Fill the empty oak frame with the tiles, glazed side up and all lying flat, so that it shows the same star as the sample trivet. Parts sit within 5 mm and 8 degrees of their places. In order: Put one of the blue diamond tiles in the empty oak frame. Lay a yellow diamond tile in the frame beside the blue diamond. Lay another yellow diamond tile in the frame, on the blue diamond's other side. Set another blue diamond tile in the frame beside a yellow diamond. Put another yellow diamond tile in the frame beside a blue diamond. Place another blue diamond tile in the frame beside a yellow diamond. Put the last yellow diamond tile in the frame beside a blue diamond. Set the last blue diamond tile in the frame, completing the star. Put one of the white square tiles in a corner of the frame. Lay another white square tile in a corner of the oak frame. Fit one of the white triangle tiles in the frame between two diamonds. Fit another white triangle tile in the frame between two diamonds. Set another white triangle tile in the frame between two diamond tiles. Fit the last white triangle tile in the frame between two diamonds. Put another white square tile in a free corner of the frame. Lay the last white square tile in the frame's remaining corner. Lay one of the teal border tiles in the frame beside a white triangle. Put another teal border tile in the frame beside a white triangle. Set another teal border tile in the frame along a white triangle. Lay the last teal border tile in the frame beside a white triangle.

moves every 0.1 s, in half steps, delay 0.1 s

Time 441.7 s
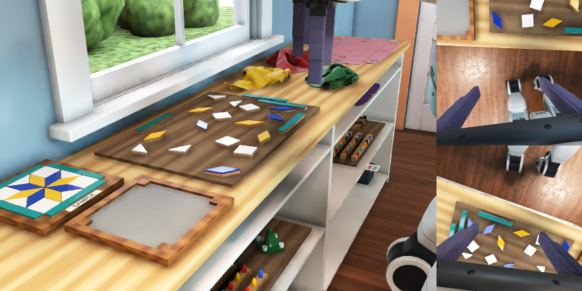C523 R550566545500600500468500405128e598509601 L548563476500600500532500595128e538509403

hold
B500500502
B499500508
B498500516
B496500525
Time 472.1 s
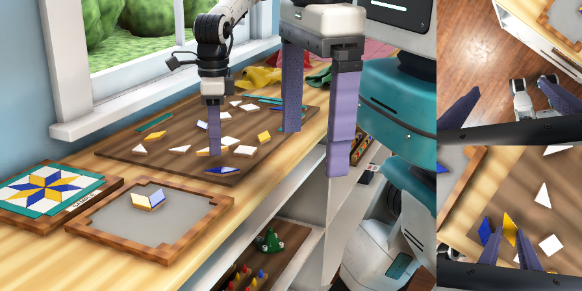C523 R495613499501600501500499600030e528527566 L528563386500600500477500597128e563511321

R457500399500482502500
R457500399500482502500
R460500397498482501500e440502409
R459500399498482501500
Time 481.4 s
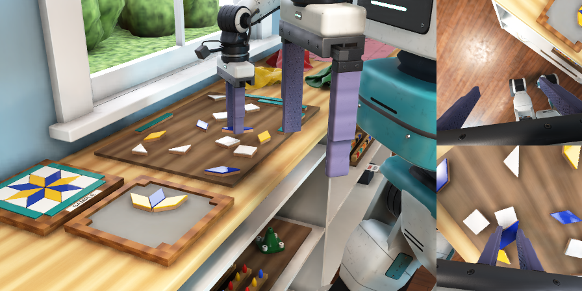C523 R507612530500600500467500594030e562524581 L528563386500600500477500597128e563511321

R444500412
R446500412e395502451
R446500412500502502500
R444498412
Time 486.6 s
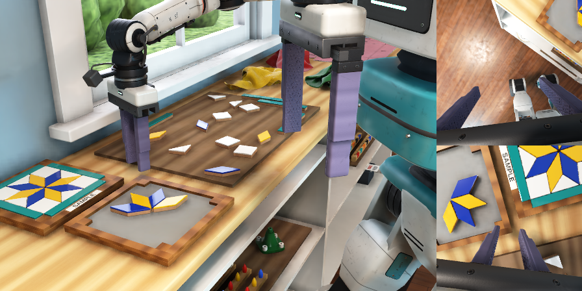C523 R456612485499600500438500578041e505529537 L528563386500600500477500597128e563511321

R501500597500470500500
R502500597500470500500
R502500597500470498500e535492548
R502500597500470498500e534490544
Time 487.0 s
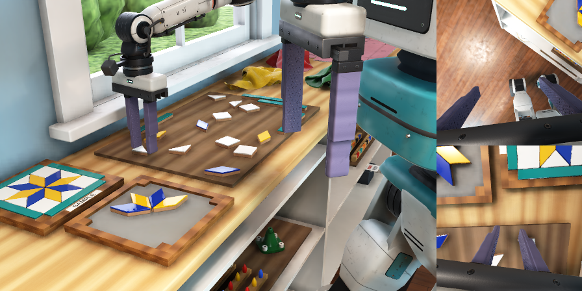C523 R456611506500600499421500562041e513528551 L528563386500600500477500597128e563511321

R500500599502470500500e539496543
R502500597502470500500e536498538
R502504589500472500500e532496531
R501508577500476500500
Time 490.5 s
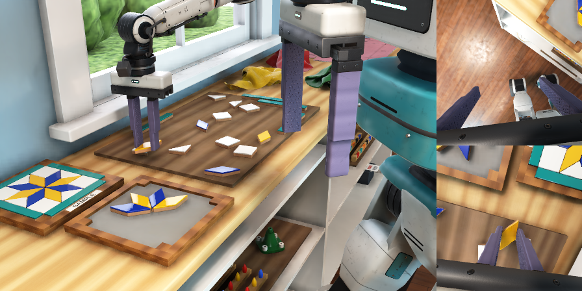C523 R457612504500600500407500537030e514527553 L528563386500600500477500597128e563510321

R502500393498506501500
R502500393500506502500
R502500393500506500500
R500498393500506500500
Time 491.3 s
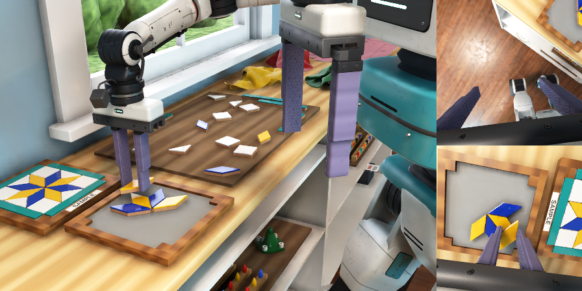C523 R458612456501600501411500546030e499530520 L528563386500600500477500597128e563510321

R500506416498504501500
R499508438
R501512461500502500500
R500508482
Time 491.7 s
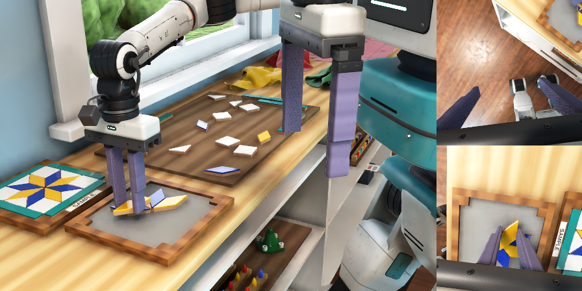C523 R458614440500600500413500548030e498531503 L528563386500600500477500597128e563511321

hold
hold
hold
R500502500
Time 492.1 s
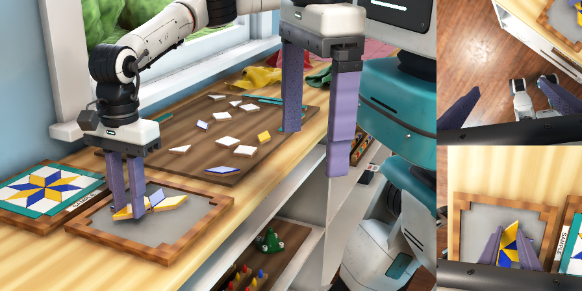C523 R459615439500600500413500549030e498532501 L528563386500600500477500597128e563511321

R500506500
R500510500
R500512500
R500512502
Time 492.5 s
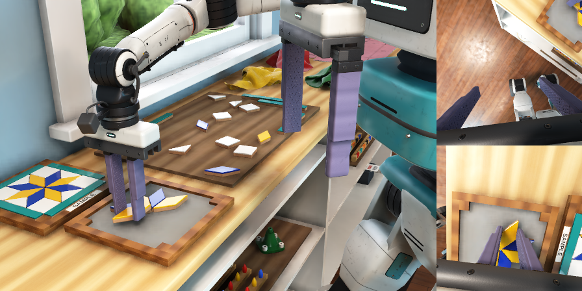C523 R459616439500600500413500549030e498533501 L528563386500600500477500597128e563511321

R500510502
R500508502
hold
R500502500
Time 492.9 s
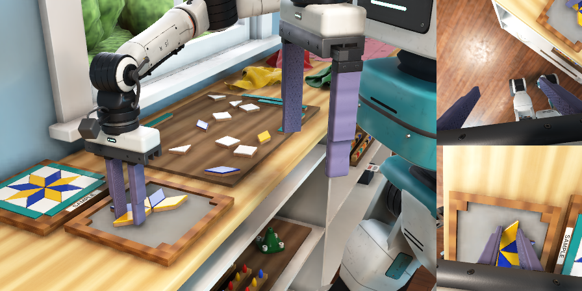C523 R458618439500600500413500549030e498534500 L528563386500600500477500597128e563511321

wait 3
R500500500500500500510
R500500500500500500506
hold
hold
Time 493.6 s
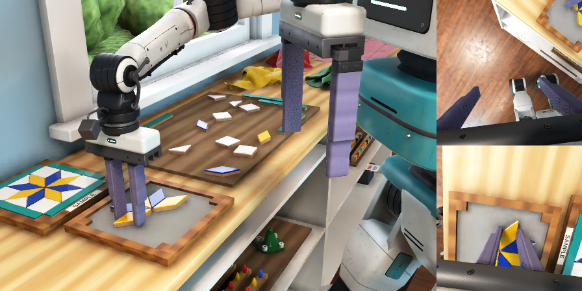C523 R458618439500600500413500549040e498534500 L528563386500600500477500597128e563511321

hold
hold
R500494500
R500484500
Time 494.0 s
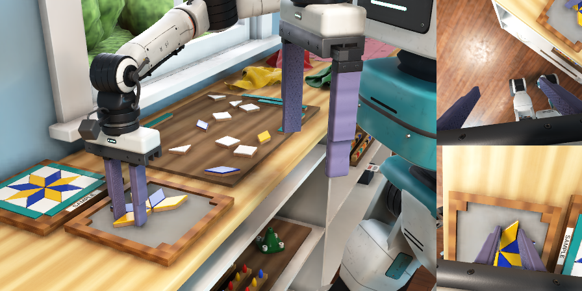C523 R458618439500600500413500549036e498534500 L528563386500600500477500597128e563511321

R501476511500498500505
R507470531500492500500
R514474553500484500500
R518484575500478500500
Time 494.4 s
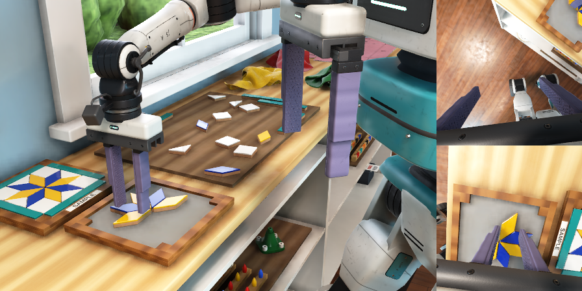C523 R459613443500600500411500545041e498531505 L528563386500600500477500597128e563511321

R523494590500474500500
R525498597500472498500
R526500601500470498500
R526500603500470498500
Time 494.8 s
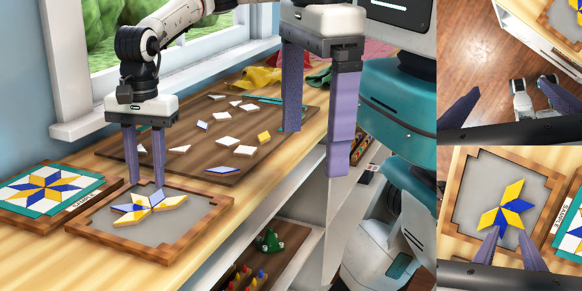C523 R465611463499600500403500526041e500529525 L528563386500600500477500597128e563511321

R526500603500472498500
R526502601500472498500
R526502601500470498500
R526500601502470499500
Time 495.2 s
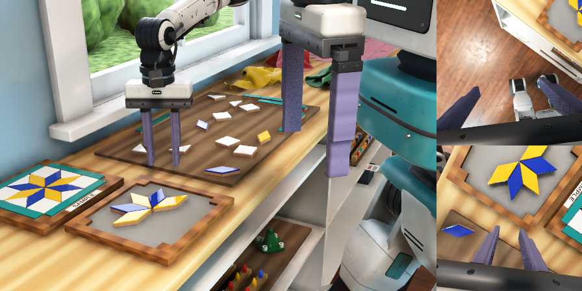C523 R470611486500600499400500504041e509527546 L528563386500600500477500597128e563511321

R526500603502470500500
R526500603500470500500
R526500601500470498500
R526500601500472498500
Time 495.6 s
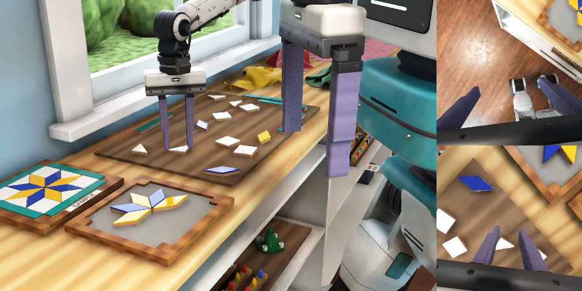C523 R476611509499600499402499481041e523526562 L528563386500600500477500597128e563511321

R526500601500472498500
R526500601502470500500
R524500601502470500500
R524500603500470498500
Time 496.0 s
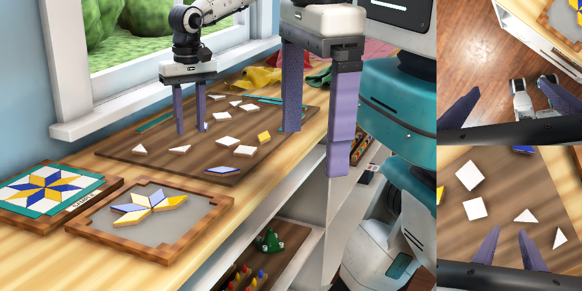C523 R482611531499600500409499459041e539525573 L528563386500600500477500597128e563511321

R525502599500472498500
R523506588502474500500
R517512570502478500500
R511516548500486500500
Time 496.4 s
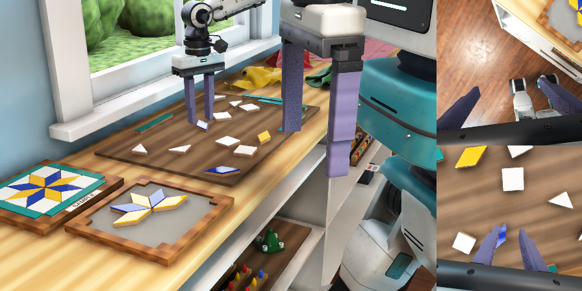C523 R487612552499600500419499442041e553524579 L528563386500600500477500597128e563511321

R508516527500492498500
hold
R500502502
hold
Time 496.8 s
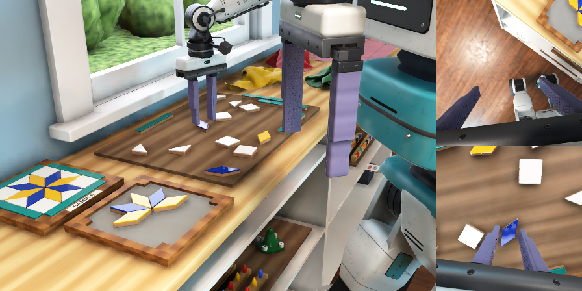C523 R488615557500600500422500437041e556524580 L528563386500600500477500597128e563511321

hold
R500510500
R500520500
R500520500
R498512500
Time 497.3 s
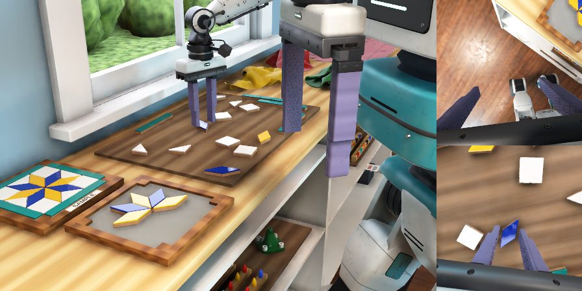C523 R488617557500600500422500437041e555524580 L528563386500600500477500597128e563511321

hold
R500502500
R500500500500500500484
R500500500
hold
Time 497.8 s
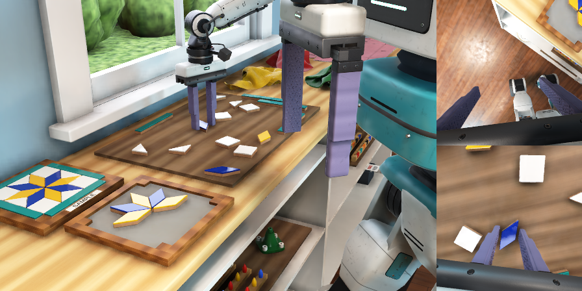C523 R488619557500600500422500437041e554525579 L528563386500600500477500597128e563511321

hold
hold
hold
R500498500
R500486500500500500494
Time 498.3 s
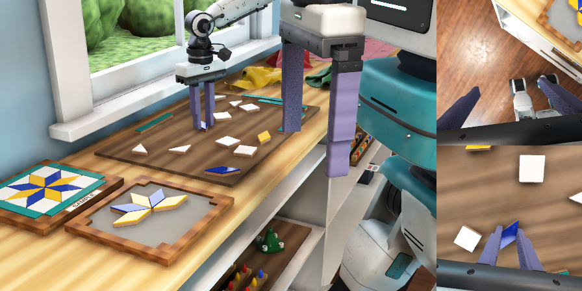C523 R488619557500600500422500437030e554525579 L528563386500600500477500597128e563511321

R500474498
R497472481500502500500
R492476457500504500500
R488486433500506500500
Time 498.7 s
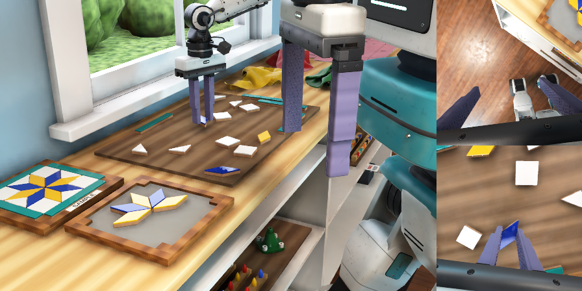C523 R487614554500600500421500438030e555524580 L528563386500600500477500597128e563511321

R484494414500508500500
R483500401500508500500e441502479
R482500397500510500500e433500473
R481500394500510500500e430500468
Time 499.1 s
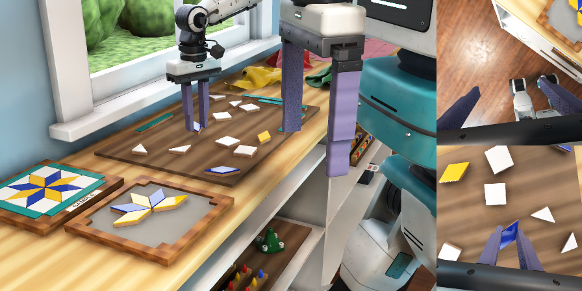C523 R484612534500600500418500443030e545525576 L528563386500600500477500597128e563510321

R481500394498510500500e428502459
R481498394498510500500
R483500393500510502500
R483500393500510502500
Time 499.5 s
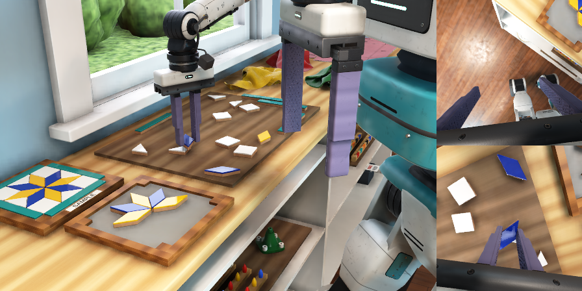C523 R480612511501600500414501450030e529525567 L528563386500600500477500597128e563511321

R481500394498510500500
R481500394498510500500
R481500394500510502500e441502423
R481500394500510502500e445502416
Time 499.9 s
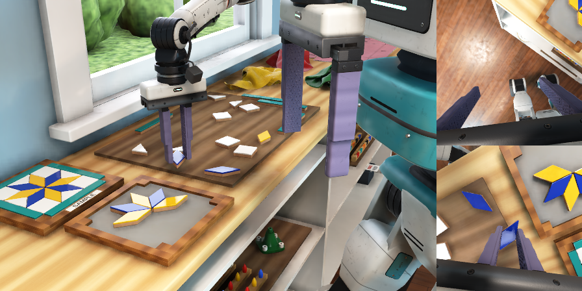C523 R476612487501600500410501457030e514527553 L528563386500600500477500597128e563511321

R481500394498510501500e450504411
R481500394498510500500
R481498394500510502500
R483498395500510502500
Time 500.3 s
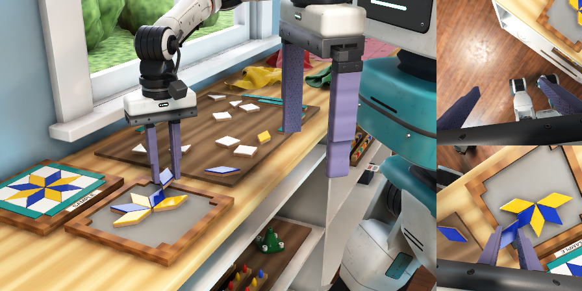C523 R472612464501600500407501464030e503528533 L528563386500600500477500597128e563511321

R481500396500510502500
R482502405498508501500
R486506416498508501500
R488510439
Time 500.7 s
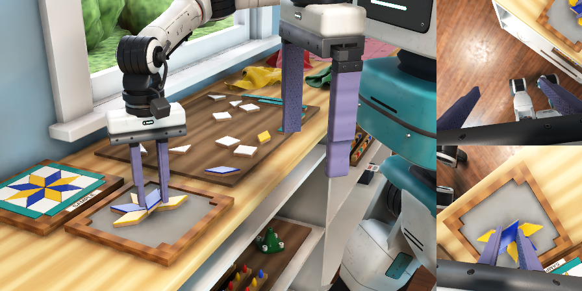C523 R468613442500600500404500470030e498530512 L528563386500600500477500597128e563510321

R493512461500504502500
R496506483
hold
R498500500
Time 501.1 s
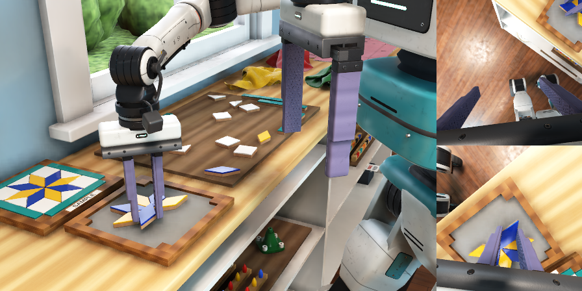C523 R467615435500600500404500473030e498532502 L528563386500600500477500597128e563510321

hold
R500500500
hold
R500502502
R500506502
R500510500
